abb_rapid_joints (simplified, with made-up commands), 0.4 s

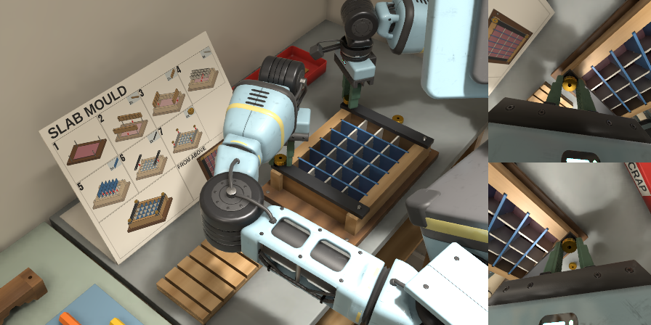R joints 122 29 -83 79 90 -99 166, 592 -171 92, 0 -1 -100, 91 -42 0, 26. L joints 124 21 -86 84 -87 96 -165, 556 82 92, 0 -1 -100, -75 -66 1, 26. Torso joints 371. Base. Camera -92 717 971, 55 -46 -70, -66 -75 -2
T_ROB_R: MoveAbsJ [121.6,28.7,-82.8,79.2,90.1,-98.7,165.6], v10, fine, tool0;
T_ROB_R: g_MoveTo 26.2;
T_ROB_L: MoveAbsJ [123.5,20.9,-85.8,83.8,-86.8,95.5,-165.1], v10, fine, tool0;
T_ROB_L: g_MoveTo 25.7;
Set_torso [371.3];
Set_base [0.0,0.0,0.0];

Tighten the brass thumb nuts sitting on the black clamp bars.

T_ROB_R: g_MoveTo 41.2;
T_ROB_L: MoveAbsJ [123.6,20.9,-85.8,83.7,-86.8,95.5,-165.2], v10, fine, tool0;
T_ROB_L: g_MoveTo 40.7;
Set_base [-0.1,0.0,0.0];
